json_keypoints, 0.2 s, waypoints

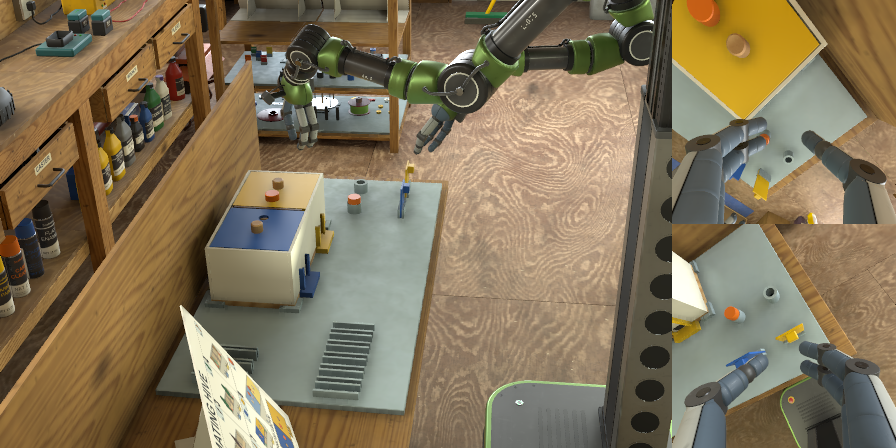R 407 -122 146, 47 -4 -88, -39 -91 -17, 34, tips 0 -26 145, 12 25 147, -12 25 147. L 674 -7 210, 0 1 -100, 64 -77 -1, 38, tips 0 28 145, 12 -27 147, -12 -27 146. Base. Camera 261 1893 1089, 15 -86 -49, -99 -15 -4
{"right": {"points": [350.3, -117.8, 251.9, 417.0, -98.0, 150.5, 396.2, -146.5, 141.5], "thumb": [0.0, -25.9, 145.3], "index": [11.5, 24.8, 146.7], "middle": [-11.5, 24.8, 146.6]}, "left": {"points": [674.5, -8.9, 329.6, 692.8, -29.4, 209.3, 655.9, 14.8, 209.9], "thumb": [0.0, 28.0, 145.0], "index": [11.5, -26.8, 146.6], "middle": [-11.5, -26.7, 146.4]}, "base": [0.0, 0.0, 0.000]}

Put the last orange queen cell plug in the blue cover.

{"right": {"points": [350.4, -113.3, 252.5, 417.1, -93.8, 151.0, 396.3, -142.4, 142.2], "thumb": [0.0, -25.5, 145.2], "index": [11.5, 24.5, 146.6], "middle": [-11.5, 24.9, 146.5]}, "left": {"points": [674.6, -3.1, 329.5, 692.8, -24.2, 209.4, 655.9, 19.9, 209.7], "thumb": [0.0, 28.4, 145.0], "index": [11.5, -26.3, 146.5], "middle": [-11.5, -26.8, 146.3]}, "base": [-2.0, -12.9, -0.015]}
